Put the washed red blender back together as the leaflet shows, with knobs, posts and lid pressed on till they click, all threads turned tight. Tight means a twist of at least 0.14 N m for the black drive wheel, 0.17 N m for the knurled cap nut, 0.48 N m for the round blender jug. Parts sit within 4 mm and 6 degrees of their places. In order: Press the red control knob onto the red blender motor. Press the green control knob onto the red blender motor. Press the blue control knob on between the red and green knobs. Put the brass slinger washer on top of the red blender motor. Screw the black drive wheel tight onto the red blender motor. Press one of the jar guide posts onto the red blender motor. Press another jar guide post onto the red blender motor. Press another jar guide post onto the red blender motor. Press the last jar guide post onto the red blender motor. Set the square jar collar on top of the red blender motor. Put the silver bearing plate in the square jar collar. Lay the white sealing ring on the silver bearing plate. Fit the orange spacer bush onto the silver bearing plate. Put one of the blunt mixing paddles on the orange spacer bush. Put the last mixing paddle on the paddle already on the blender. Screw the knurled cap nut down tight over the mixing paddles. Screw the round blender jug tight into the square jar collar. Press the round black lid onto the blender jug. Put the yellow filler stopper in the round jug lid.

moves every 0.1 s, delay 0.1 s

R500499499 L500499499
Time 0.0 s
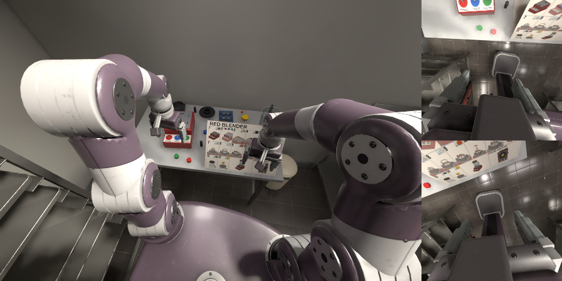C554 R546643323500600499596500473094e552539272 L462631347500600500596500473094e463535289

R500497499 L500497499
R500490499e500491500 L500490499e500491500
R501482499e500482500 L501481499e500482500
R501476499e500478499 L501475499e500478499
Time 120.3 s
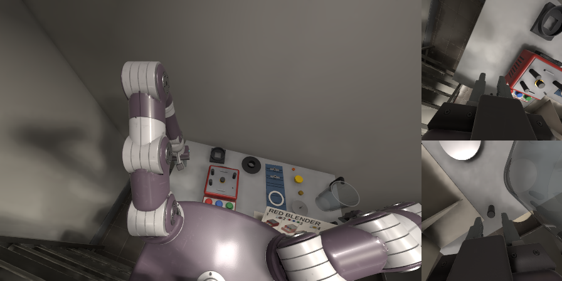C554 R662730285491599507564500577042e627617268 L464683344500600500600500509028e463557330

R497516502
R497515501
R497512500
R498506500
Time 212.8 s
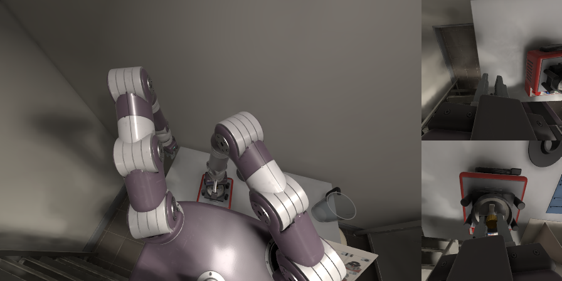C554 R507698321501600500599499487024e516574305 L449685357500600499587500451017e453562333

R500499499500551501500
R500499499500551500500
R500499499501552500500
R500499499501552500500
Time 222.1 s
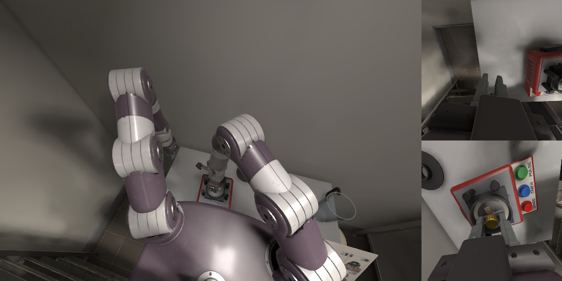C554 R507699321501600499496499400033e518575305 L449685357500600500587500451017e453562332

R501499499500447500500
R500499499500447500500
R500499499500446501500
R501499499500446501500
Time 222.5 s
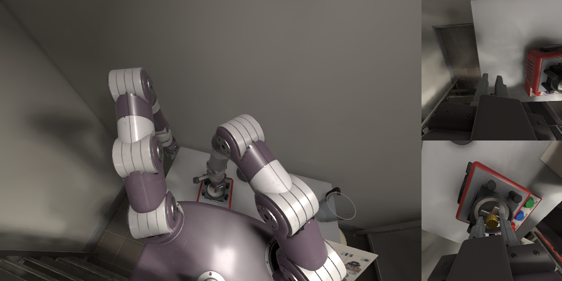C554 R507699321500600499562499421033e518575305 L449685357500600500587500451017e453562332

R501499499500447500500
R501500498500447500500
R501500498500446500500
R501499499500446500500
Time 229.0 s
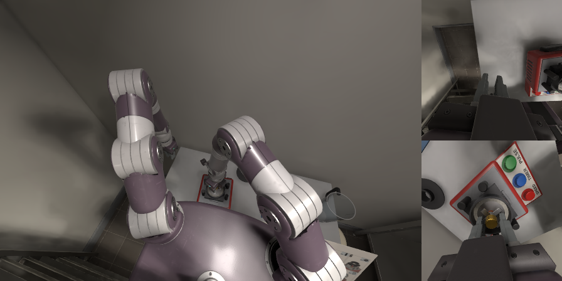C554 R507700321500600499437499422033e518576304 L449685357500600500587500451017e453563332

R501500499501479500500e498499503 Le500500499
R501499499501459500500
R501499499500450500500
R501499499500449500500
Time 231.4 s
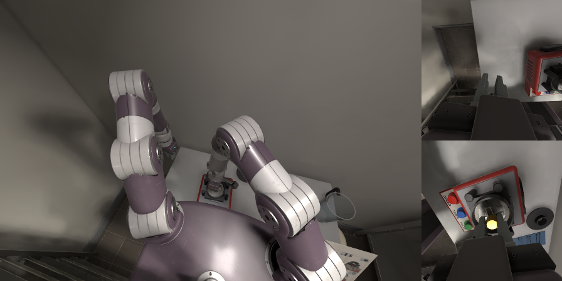C554 R507700321501600500530500595024e517576305 L449686357500600499587500451017e453563332

R500499499500523500500
R501499499501543500500
R501499499501552500500
R500499499500554500500
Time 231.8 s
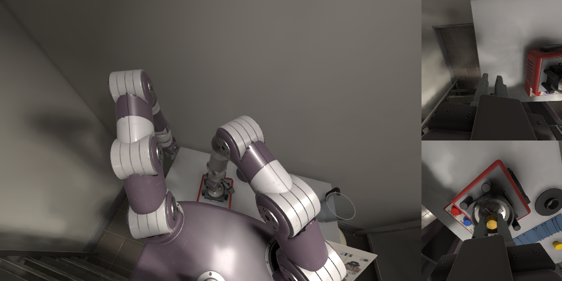C554 R507700321501600500575499566024e517576305 L449686357500600500587500451017e453563332

R500500499500554500500
R500500499500554501500
R500500499501554501500
R500499499501554500500
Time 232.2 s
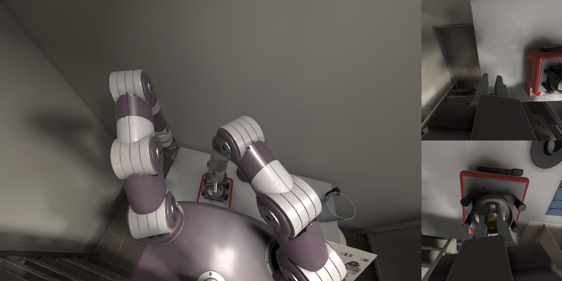C554 R506700321500600499600500490024e517577305 L449686357500600500587500451017e453563332

R500499499500554500500
R500500499500554500500
R500500499500554500500
R500500499500552500500
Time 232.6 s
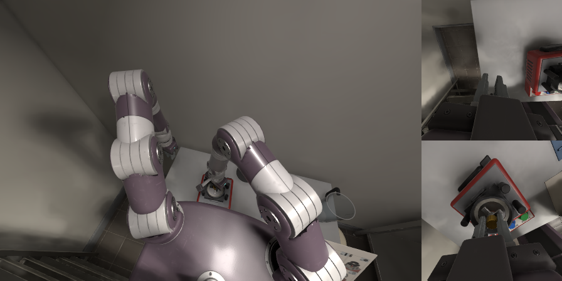C554 R507700321501600499561499421024e517577305 L449686357500600500587500451017e453563332

R500500499501543500500
R500500499501531500500
R500499498500516500500
hold
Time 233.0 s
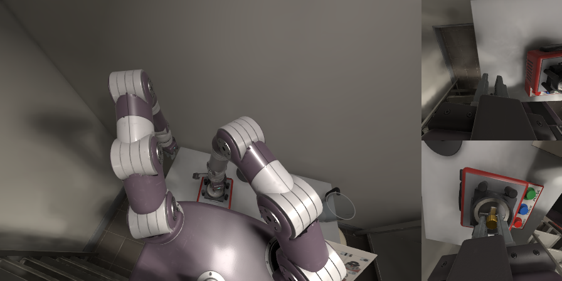C554 R507700321501600500518499402024e517577304 L449686357500600499587500451017e453563332

R500500499500501501500
hold
hold
R500499499500506500500
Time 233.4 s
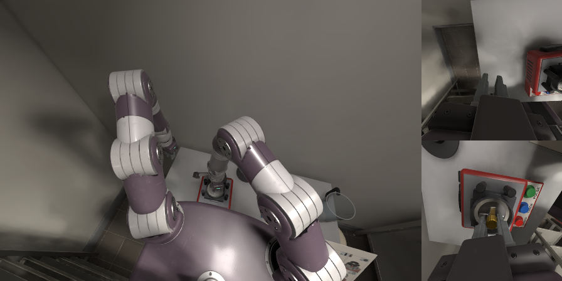C554 R507700321500600500516500401024e518577305 L449686357500600500587500451017e453563332

R500499499500512500500
R500499499500515500500
R500499499500515500500
R500499499500515500500
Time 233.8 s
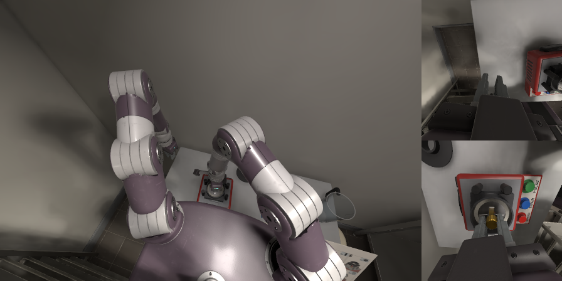C554 R507700321500600499497499400024e518577304 L449686357500600499587500451017e453563332

R499500498500515500500
R499500498500510500500
hold
hold
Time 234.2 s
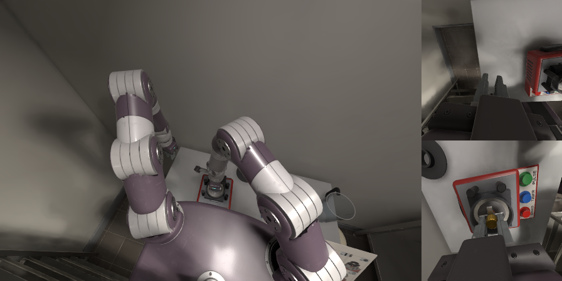C554 R506700321501600500483500402024e517577304 L449686357500600499587500451017e453563332

R500500498500507501500
R500500498500514501500
R501499498500516500500
R501499498500516500500
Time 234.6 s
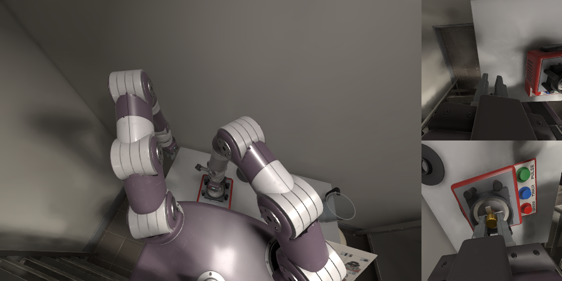C554 R507700321500600500467500406024e518577304 L449686357500600499587500451017e453563332

R501499498500510500500
R501499497500504500500
hold
hold
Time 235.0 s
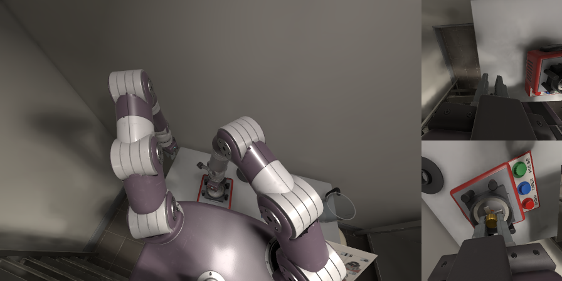C554 R506700321500600500459500409023e518576304 L449686357500600499587500451017e453563331

R501500497500498500500
R501500497499495500500
hold
hold
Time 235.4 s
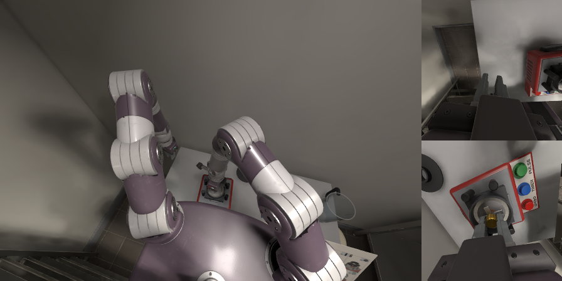C554 R506700321500600500463499407023e518577304 L449686357500600499587500451017e454563332

R502499498
hold
hold
hold
R501499498500500500510
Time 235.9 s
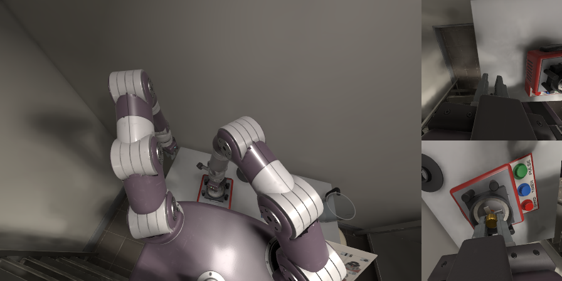C554 R507700321500600499463499407023e518577304 L449686357500600499587500451017e453563332

hold
hold
hold
R502495499500499500500
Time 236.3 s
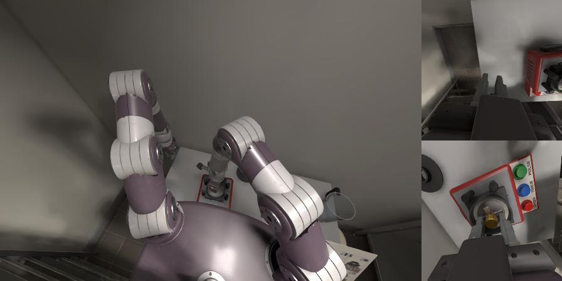C554 R507700321500600499463499407033e518577304 L449686357500600500587500451017e453563332

R506485498500498500500
R518478497500494500534
R537478493500484500500
R553482491500476500500
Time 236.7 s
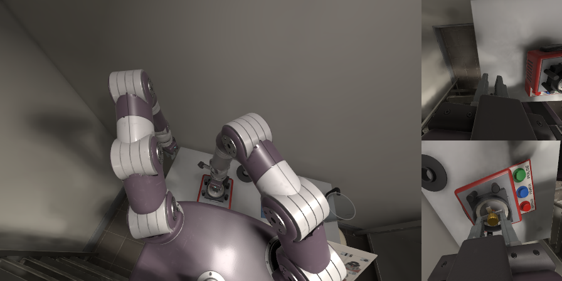C554 R515693320500600499475499403067e525569303 L449686357500600499587500451017e454563332

R560488490500471499500
R562493489500468499500
R563496489500466499500
R562497490500464500500
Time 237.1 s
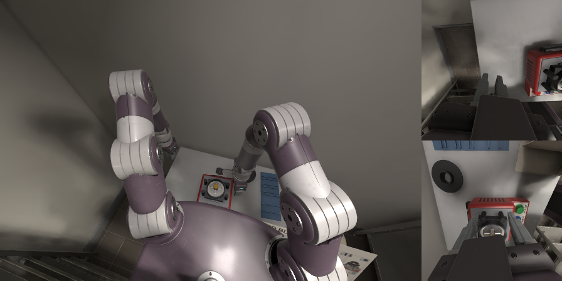C554 R537689316500600500514500401067e543563304 L449686357500600499587500451017e453563332

R562497489500462500500e551497498 Le500500501
R563496491499460500500
R563495492499459499500
R558495493500462499500
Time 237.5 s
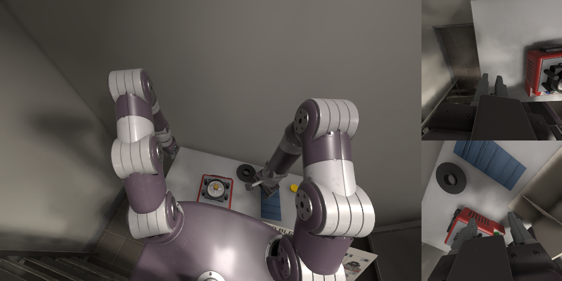C554 R564689312499600500566500425067e567562304 L449685357500600500587500451017e453563332

R547496494500469499500
R537496496500475499500
R534496497500477498500
R532497497499479498500
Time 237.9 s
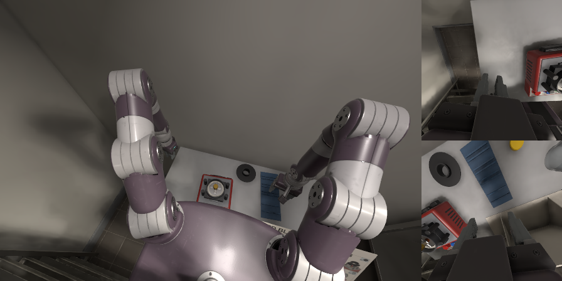C554 R584688309500600500594500466067e581561301 L448685357500600500587500451017e453563332

R528498496499482499500
R525498496500484500500e517500492 Le500501500
R525497498500484500500e514500488
R525497495499483500500
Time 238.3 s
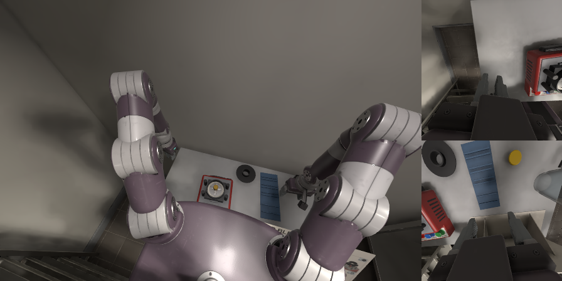C554 R594689308501600500599499487067e589563298 L448687357500600499587500451017e453565332

R531495496500479500500
R545497493500471500500
R557498491500464500500
R562498490500461499500
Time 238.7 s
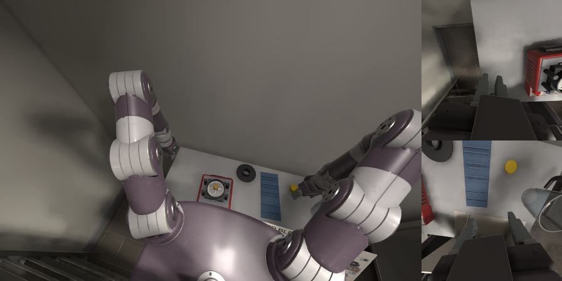C554 R610687306499600499597501524067e600563291 L449686357500600500587500451017e453564332

R563497489500462499500
R562497488500465499500
R559500489499467499500
R554505490499470499500
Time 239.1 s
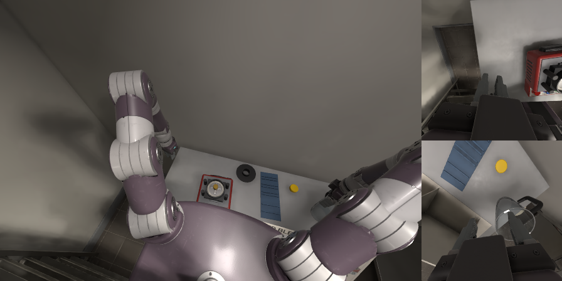C554 R637686302499600500570501571067e611569283 L448686357500600500587500451017e452564332

R543510492500474499500
R525513495500482498500
R511512497500490498500
R502507499500495499500
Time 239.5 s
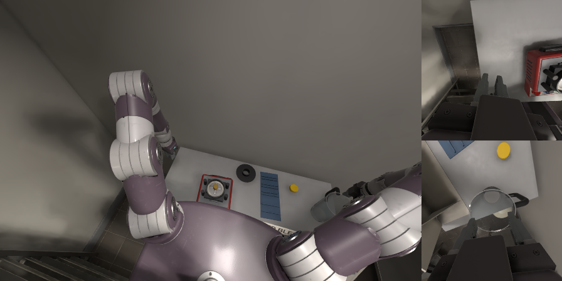C554 R652690300499600500543501590067e617577281 L448686357500600500587500451017e452564332

hold
hold
R499499499
hold
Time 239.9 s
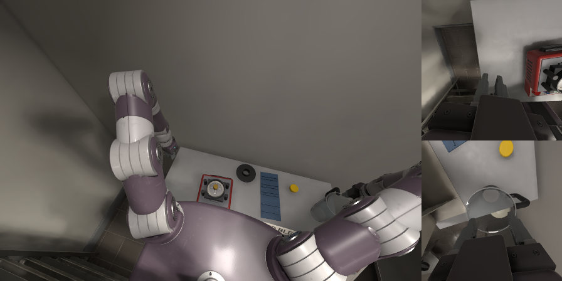C554 R653692300500600500541500591067e618578281 L448686357500600500587500451017e453564332

Le500502495
R498503499
R496509499
R497512500
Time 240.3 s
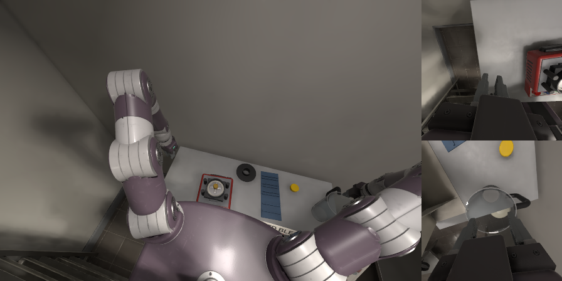C554 R653691300500600500541500591067e618577281 L448683357500600500587500451017e453562330

R498515500
R499514499
R499511499
R499506499
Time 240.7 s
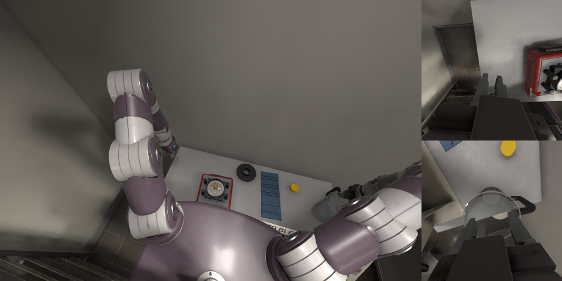C554 R652698300500600499541501591067e619582282 L448684357500600500587500451017e453562330

hold
hold
hold
hold
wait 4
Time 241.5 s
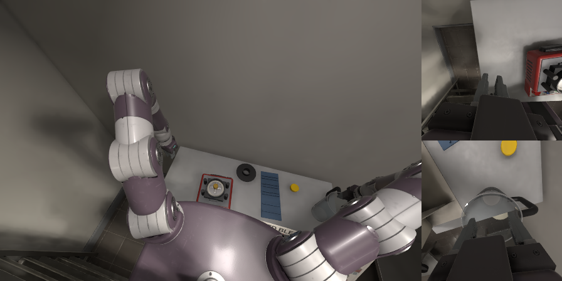C554 R652699300500600500541500591067e619583282 L448684357500600500587500451017e453562330

R498499499500501500525
hold
hold
hold
R498497500
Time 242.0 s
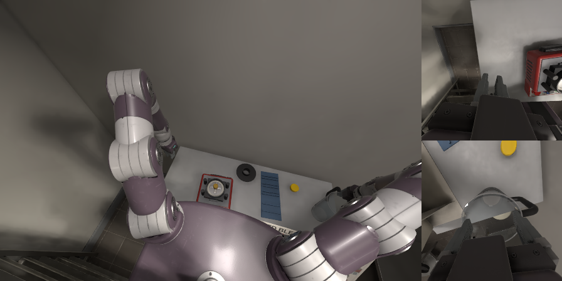C554 R652699300500600500542501591089e619582282 L448684357500600500587500451017e453562330

R494487500500498500500
R488476501500496499500
R473470503500493499500
R459469506500489500500
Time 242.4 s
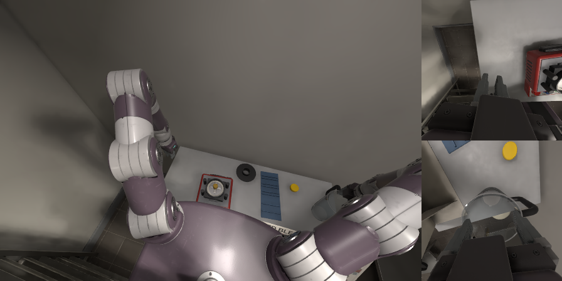C554 R645691300500600499536501593089e614574282 L448684357500600500587500451017e452562330

R451472507500487500500
R448477508500486501500
R447480507500485501500
R448480507500484501500
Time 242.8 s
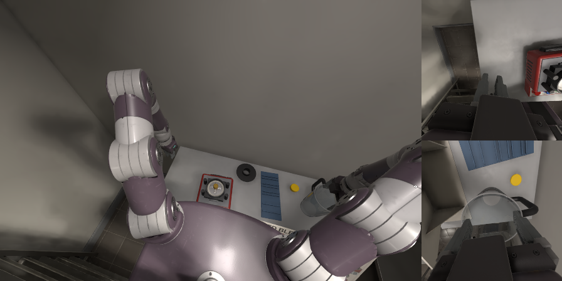C554 R624681304501600499516500599089e601561285 L448684357500600500587500451017e453562330

R448480507500483501500
R448480507500482500500
R447480507500482500500
R447479508500481501500
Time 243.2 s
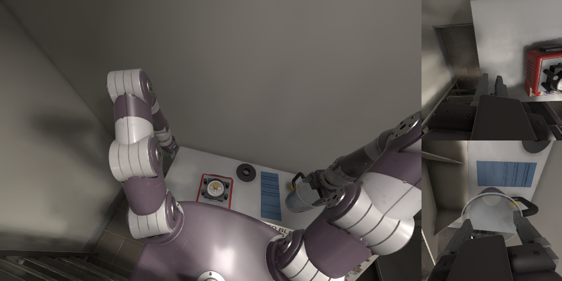C554 R599672307501600499486501599089e586551287 L448684357500600500587500451017e453562330

R447480507500481501500
R448480507500481501500
R448480507500480501500
R448480508500480501500
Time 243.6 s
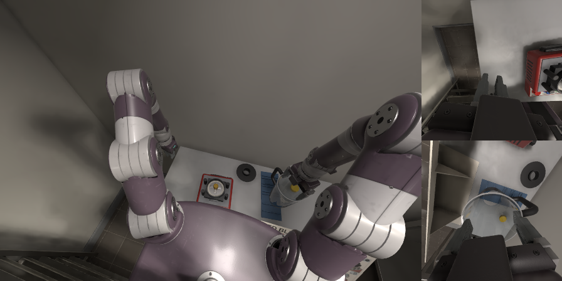C554 R576664311500600499457501590089e569544284 L448684357500600500587500451017e453562330

R448481507501480500500
R448480508501480500500
R448480508500481501500
R448480508500481501500e476495484
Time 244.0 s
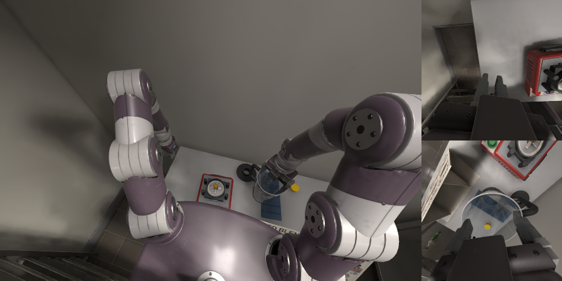C554 R557657314501600499435501576089e556540279 L449684357500600500587500451017e453562330

R448480507501481501500
R448480507501482501500
R448480508501483501500
R447482508501483501500
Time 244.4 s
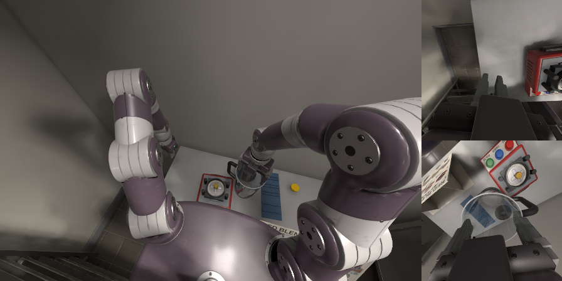C554 R535648317501600499417501556089e547538274 L449683357500600499587500451017e453561330

R446485508501484501500
R447490508501485501500
R453501507501486501500
R461513505500487502500
